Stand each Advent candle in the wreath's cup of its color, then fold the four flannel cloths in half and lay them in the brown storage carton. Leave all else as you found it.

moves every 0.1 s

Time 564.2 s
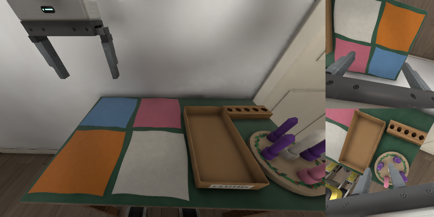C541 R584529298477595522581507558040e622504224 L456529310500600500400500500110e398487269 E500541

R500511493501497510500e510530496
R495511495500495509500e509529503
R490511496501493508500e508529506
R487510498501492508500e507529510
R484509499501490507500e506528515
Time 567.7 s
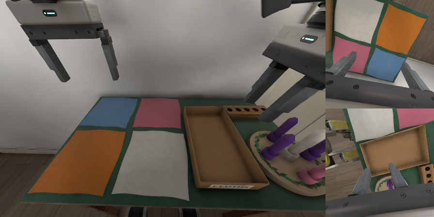C541 R544537290481598502507500600043e616513266 L456531309501600499400501492105e397487268 E500541

R491507500 L504510494499485499500
R490508500 L503511493498484498496
R489509500 L504511493498483498500
R489509500499500500504 L504511493498483498496e499498495
R489508500 L504511493498483498500
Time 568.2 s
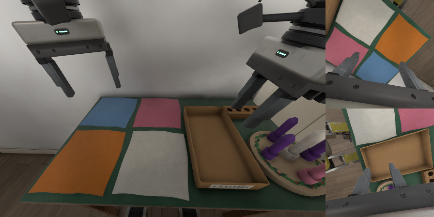C541 R538542290481598501507500600047e614512270 L458537305504600497407503463093e396487267 E500541

R489508499e495496505 L504510493498484498495
R490508500 L504511494498484498500
R490508500501500500503 L504511494499483499496
R489508500 L504511493499483499500
R490508499 L504510493498484498496
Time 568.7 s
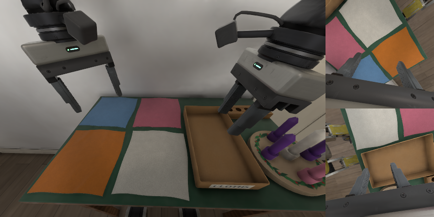C541 R532546289481598501507500600050e611511274 L460542302508600496424504436084e395487265 E500541

R490508500 L503510494498484498500e498498496
R490509500500500500504 L503511494498483498496
R489509500 L504511493498483498500e496503499
R489508500 L504511493498484498496e494508502
R489508500 L504511494499484498500e495506500
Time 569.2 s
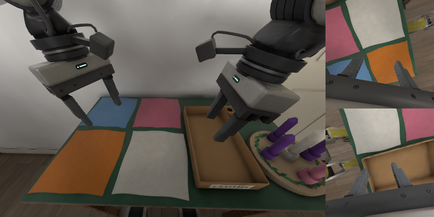C541 R527551289481598501507500600054e607511278 L462548298513599495447503415072e393488265 E500541

R490508500500500501503 L504511494499483498495
R490508500 L504511494498483499500
R489508499 L504511494498484499496
R489510500 L504512494498484498500e497504500
R489513500500500500503 L504515494498484498500e495509503
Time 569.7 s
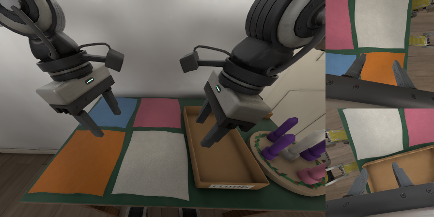C541 R521555289481598501507500600057e603511283 L464555295517599497476501403063e392489264 E500541

R489525500 L506527494499486498500
R489537500 L508539495499489499500
R490545500 L508546497499493500500e507511522
R492546501 L507547499500497500497e506518526
R493542501 L506542499e504523525
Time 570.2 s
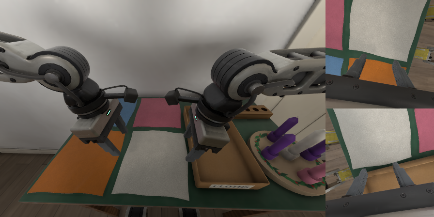C541 R515575289481598501507500600060e598519289 L468575293518598498493500400060e394495273 E500541

R495535500500500500500 L505535499e504521521
R497525500 L504526500
R498517500 L502517500e502512510
R499509500 L501508500
hold
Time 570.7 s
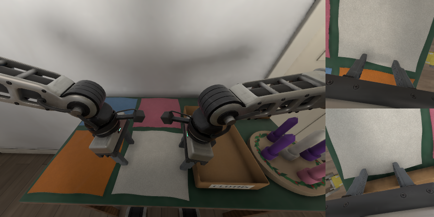C541 R514588290481598501507500600060e596525292 L470587293519598499493500400060e395503281 E500541

L500500500
hold
hold
R500501500 L500502500
R500504500 L500504500
R500507500 L500506500
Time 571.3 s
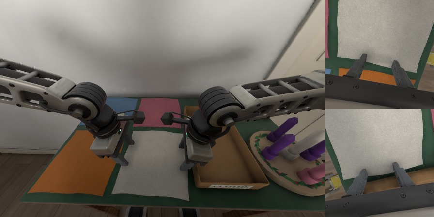C541 R514589289481598501507500600060e596526292 L470589293519598499493500400060e395504281 E500541

R499508500 L500508500
R499508500 L500509500500501499500
R500508501 L500508500e497510503
R500506501 L500506501e495510502
R500504500 L500504501e497510502
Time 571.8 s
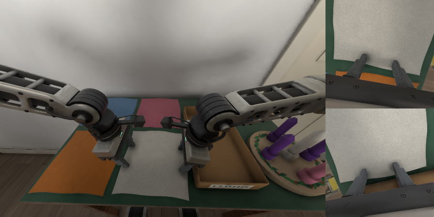C541 R513592290481598501507500600060e595528293 L470592293520598499492500400060e395507283 E500541

hold
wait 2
R500502500 L500503501
R500501500500500500494 L500502501500500500493
hold
R500501500500500500497
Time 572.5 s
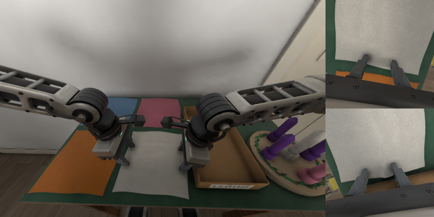C541 R513592290481598501507500600054e595528293 L470592293519598498492500400053e394509283 E500541

hold
hold
hold
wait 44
R500501500500500500494 L500502500500500500492
hold
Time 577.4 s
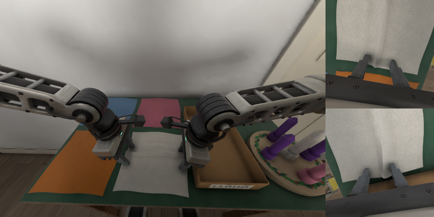C541 R513592290481598501507500600045e595528293 L470592293519598498492500400045e394509283 E500541

hold
hold
R500501501500500500494 L499502500500500500493
hold
R500501500500500500497 L500502500500500500497
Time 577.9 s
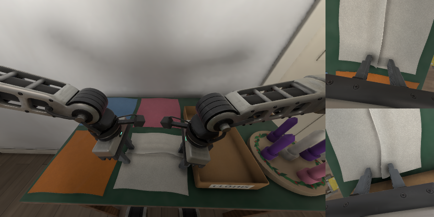C541 R513592290481598501507500600036e595528293 L470592293520598498492500400035e394509282 E500541

hold
R500501500500500500494 L500502500500500500495
hold
L500502500500500500497
hold
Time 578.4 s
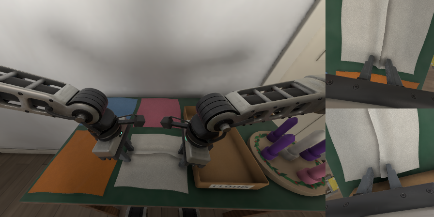C541 R513592290481598501507500600030e595528293 L470592293520598499492500400028e394509282 E500541

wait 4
L500502500500500500503
hold
hold
L500502500500500500497
hold
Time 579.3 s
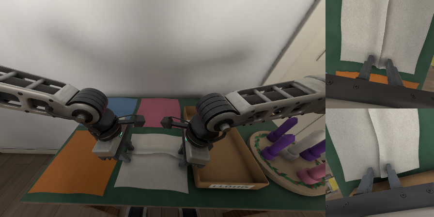C541 R513592290481598501507500600030e595528293 L470592293520598499492500400028e394509282 E500541

hold
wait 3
L499502500500500500503
hold
hold
L500502500499500501497
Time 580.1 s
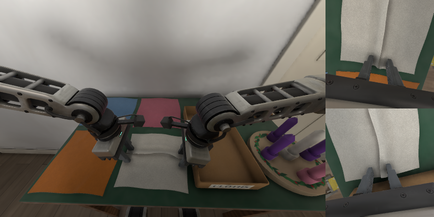C541 R513592290481598501507500600030e595528293 L470592293520598499492500400031e394509282 E500541

hold
L500502500500500500500
hold
hold
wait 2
L500502500500500500503
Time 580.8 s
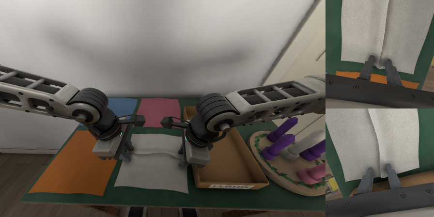C541 R513592290481598501507500600030e595528293 L470592293519598498492500400028e394509283 E500541

hold
L500502500500500500497
hold
hold
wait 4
L500502500500500500503
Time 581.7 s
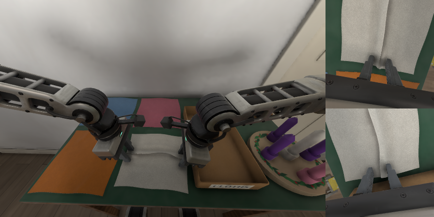C541 R513592290481598501507500600030e595528293 L470592293520598499492500400028e394509283 E500541

hold
L499502499500500500497
hold
hold
L500502500
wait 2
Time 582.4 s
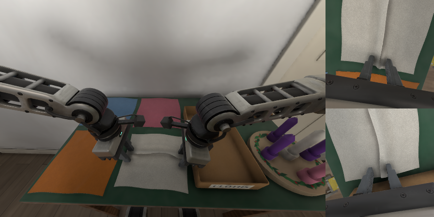C541 R513592290481598501507500600030e595528293 L470592293520598499492500400028e394509282 E500541

hold
L500502500499500500503
hold
hold
L500502500500500500497
hold
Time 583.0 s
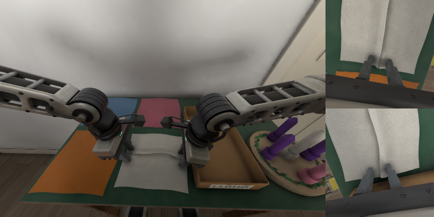C541 R513592290481598501507500600030e595528293 L470592293520598498492500400028e394509283 E500541

hold
R500501500500500500494 L500502500500500500495
hold
L499502500500500500497
hold
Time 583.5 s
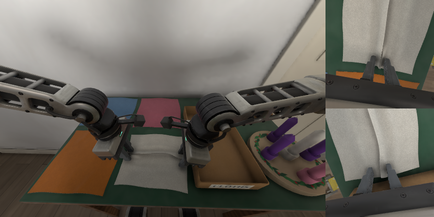C541 R513592290481598502507500600030e595528293 L470592293520598498492500400020e394509282 E500541

hold
R500501500500500500497
hold
hold
R500501500500500500494 L500502500500500501495
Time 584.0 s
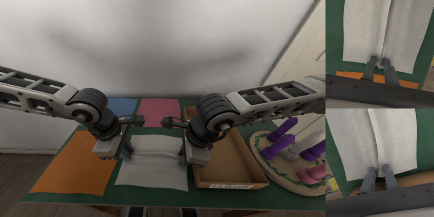C541 R513592290481598502507500600021e595528293 L470592293520598498492500400020e394509282 E500541

hold
hold
L499502500500500500497
hold
hold
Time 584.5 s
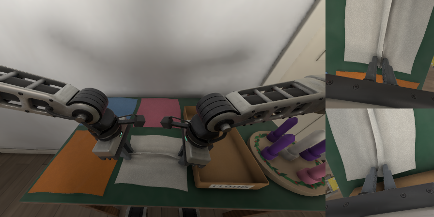C541 R513592290480598502507500600016e595528293 L470592293519598499492500400013e394509283 E500541

R500502500499500499494 L500502500500500500496
hold
R500502500500500500497 L500502500499500500497
hold
R501501500500500500503 L499502500500500500505
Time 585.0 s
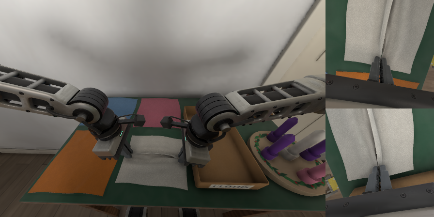C541 R513592290481598502507500600006e595528293 L470592293520598498492500400004e394509283 E500541

hold
R500502500500500500497 L500502500500500500495
R500501500
hold
hold
